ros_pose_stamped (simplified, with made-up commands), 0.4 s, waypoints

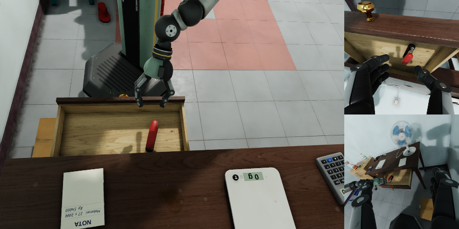R 518 -33 1135, 28 87 -40, 81 -44 -39, 126, tips 0 -75 145, 23 74 147, 0 74 147, -23 74 147. L 320 481 776, 53 26 -81, -64 75 -18, 55, tips 0 38 145, 23 -35 147, 0 -36 147, -23 -36 147. Camera 648 745 1449, -43 -23 -87, -64 76 11
right_pose: {position: {x: 0.5183, y: -0.0328, z: 1.1349}, orientation: {x: -0.767, y: -0.331, z: -0.363, w: 0.412}}
right_gripper: {position: 0.1261}
right_thumb: {thumb_x: 0.0000, thumb_y: -0.0753, thumb_z: 0.1451}
right_index: {index_x: 0.0230, index_y: 0.0736, index_z: 0.1467}
right_middle: {middle_x: 0.0000, middle_y: 0.0736, middle_z: 0.1467}
right_ring: {ring_x: -0.0230, ring_y: 0.0736, ring_z: 0.1467}
left_pose: {position: {x: 0.3200, y: 0.4814, z: 0.7756}, orientation: {x: -0.354, y: 0.882, z: 0.022, w: 0.311}}
left_gripper: {position: 0.0555}
left_thumb: {thumb_x: 0.0000, thumb_y: 0.0375, thumb_z: 0.1449}
left_index: {index_x: 0.0230, index_y: -0.0355, index_z: 0.1466}
left_middle: {middle_x: 0.0000, middle_y: -0.0356, middle_z: 0.1465}
left_ring: {ring_x: -0.0230, ring_y: -0.0358, ring_z: 0.1465}

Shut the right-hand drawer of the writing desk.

right_pose: {position: {x: 0.5180, y: -0.0336, z: 1.1350}, orientation: {x: -0.767, y: -0.331, z: -0.364, w: 0.412}}
left_pose: {position: {x: 0.2382, y: 0.4093, z: 0.7631}, orientation: {x: -0.406, y: 0.842, z: 0.067, w: 0.350}}
left_gripper: {position: 0.0559}
left_thumb: {thumb_x: 0.0000, thumb_y: 0.0382, thumb_z: 0.1449}
left_index: {index_x: 0.0230, index_y: -0.0358, index_z: 0.1467}
left_middle: {middle_x: 0.0000, middle_y: -0.0354, middle_z: 0.1468}
left_ring: {ring_x: -0.0230, ring_y: -0.0367, ring_z: 0.1465}
